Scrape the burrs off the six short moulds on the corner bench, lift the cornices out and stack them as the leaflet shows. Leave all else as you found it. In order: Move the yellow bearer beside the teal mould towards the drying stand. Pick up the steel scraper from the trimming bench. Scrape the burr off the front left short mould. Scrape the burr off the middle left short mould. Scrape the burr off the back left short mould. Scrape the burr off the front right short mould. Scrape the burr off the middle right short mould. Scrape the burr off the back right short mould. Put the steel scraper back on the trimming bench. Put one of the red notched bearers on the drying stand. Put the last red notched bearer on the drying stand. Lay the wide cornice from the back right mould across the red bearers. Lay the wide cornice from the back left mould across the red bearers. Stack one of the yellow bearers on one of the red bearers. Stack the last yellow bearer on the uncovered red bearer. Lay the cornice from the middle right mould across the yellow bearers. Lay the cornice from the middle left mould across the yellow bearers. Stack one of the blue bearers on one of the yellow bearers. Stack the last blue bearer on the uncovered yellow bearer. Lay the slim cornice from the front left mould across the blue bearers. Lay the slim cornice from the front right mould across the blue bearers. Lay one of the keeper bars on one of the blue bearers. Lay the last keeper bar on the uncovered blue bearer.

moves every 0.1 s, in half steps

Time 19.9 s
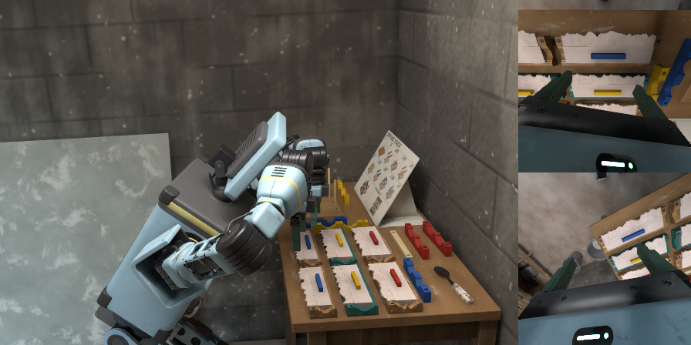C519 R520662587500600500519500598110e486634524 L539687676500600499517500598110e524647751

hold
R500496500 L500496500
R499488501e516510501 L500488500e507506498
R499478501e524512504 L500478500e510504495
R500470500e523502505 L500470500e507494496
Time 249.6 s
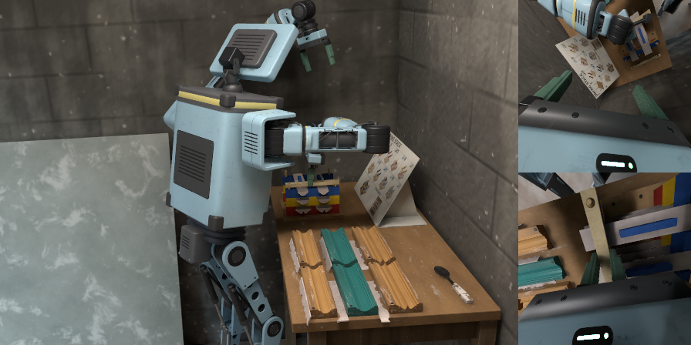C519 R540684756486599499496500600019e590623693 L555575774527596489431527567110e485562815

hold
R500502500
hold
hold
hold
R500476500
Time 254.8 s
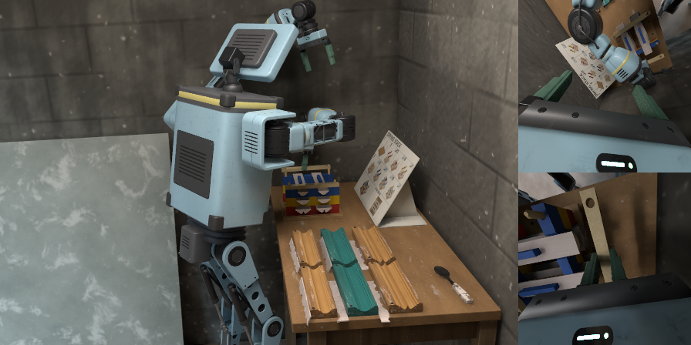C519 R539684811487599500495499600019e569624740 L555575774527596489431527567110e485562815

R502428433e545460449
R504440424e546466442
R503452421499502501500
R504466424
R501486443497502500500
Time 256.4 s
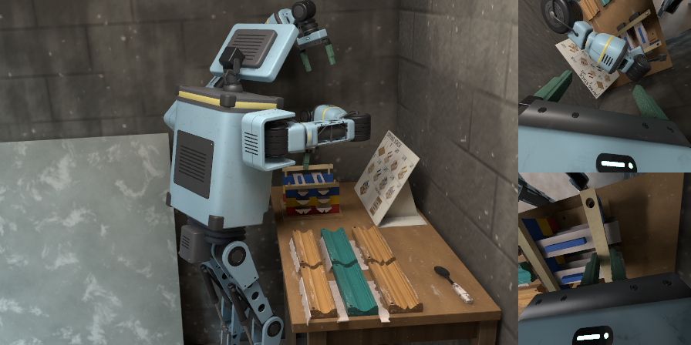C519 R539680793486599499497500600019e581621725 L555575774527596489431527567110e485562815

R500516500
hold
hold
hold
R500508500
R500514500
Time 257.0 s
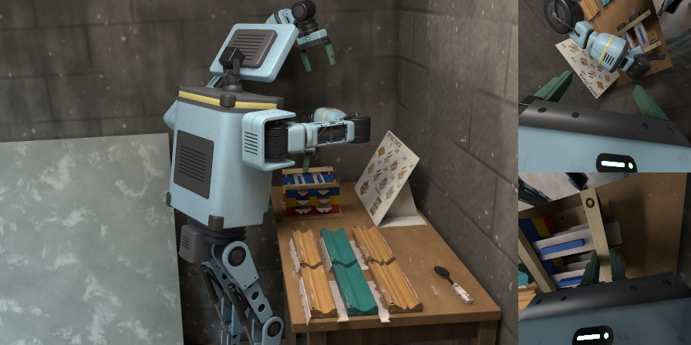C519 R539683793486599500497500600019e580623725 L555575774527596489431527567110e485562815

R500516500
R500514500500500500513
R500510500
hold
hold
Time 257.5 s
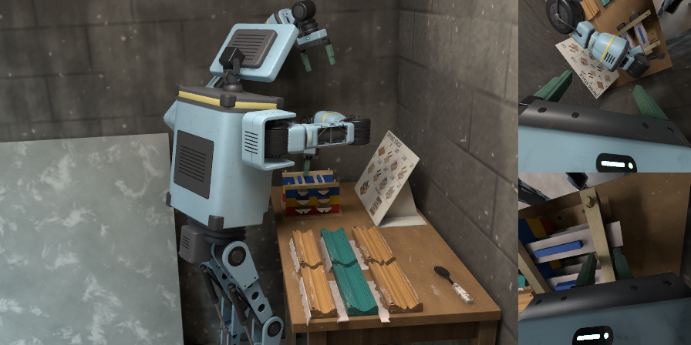C519 R539686793486599499497500600032e580624725 L555575774527596489431527567110e485562815

hold
hold
R501476493e507480493
R502452480500500500540e511466483
R503436456500500500540
R505432433500500500540
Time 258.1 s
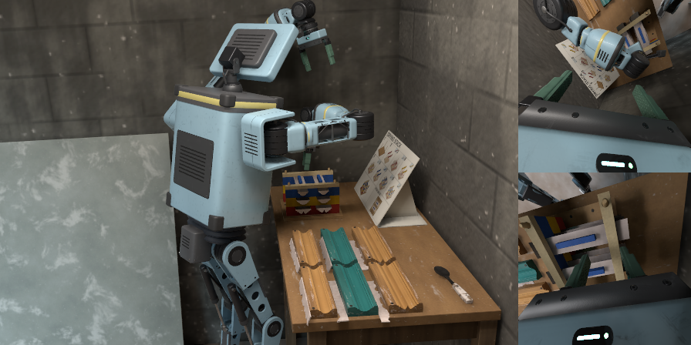C519 R539675786487599500497500600062e583618721 L555574774527596489431527567110e484562815

R508436419500500500540
R507442413500500500540
R505448414499500501527
R505456419
R505470439
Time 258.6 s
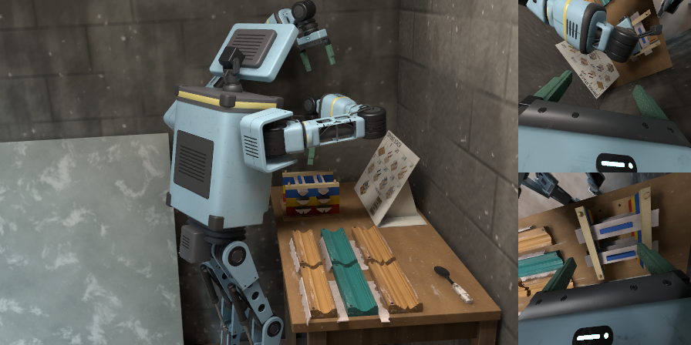C519 R540661764486599500497499600110e589611702 L555575774527596489431527567110e484562816

R505480460
R501490482
hold
hold
hold
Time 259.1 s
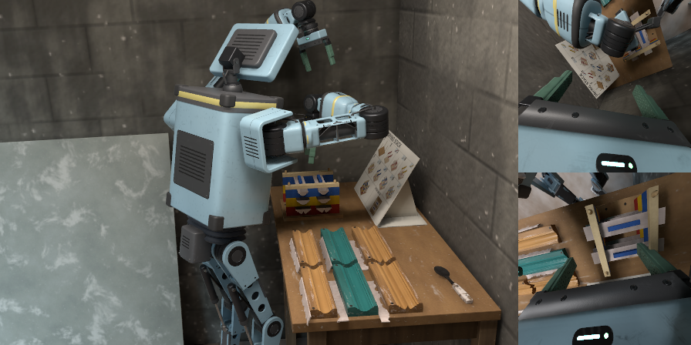C519 R541659761486599500497500600110e590610697 L555575774527596489431527567110e485562815

hold
hold
hold
hold
hold
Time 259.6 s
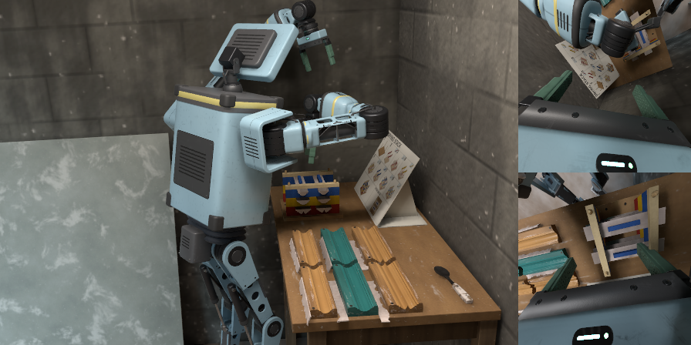C519 R541659761486599500497500600110e590610697 L555575774527596489431527567110e485562815

hold
hold
hold
hold
hold
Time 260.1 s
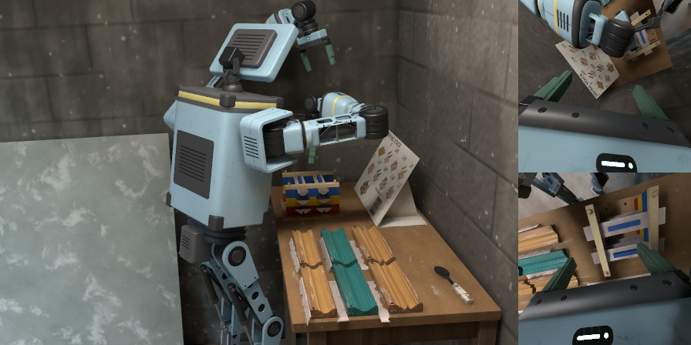C519 R541659761486599500497500600110e590610697 L555575774527596489431527567110e485562815

done
